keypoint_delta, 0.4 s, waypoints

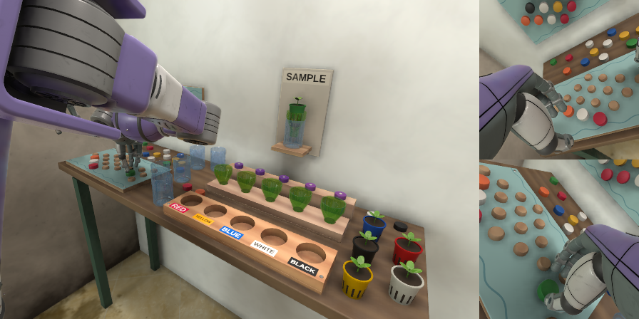R -363 341 781, 0 100 0, 7 0 100, 32, tips 15 23 124, 24 70 126, 6 70 125, -10 42 59. L -568 222 797, 0 100 0, -33 0 -94, 33, tips 15 -23 124, 24 -70 125, 6 -71 126, -10 -41 65. Base. Camera 1189, 1 36 93, 100 -4 0

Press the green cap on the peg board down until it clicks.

R501509519500500496501500505t500500500i500500500m500500500r500498507 L500500500498500496501501504t500500500i500500500m500500500r500500500 B500500500
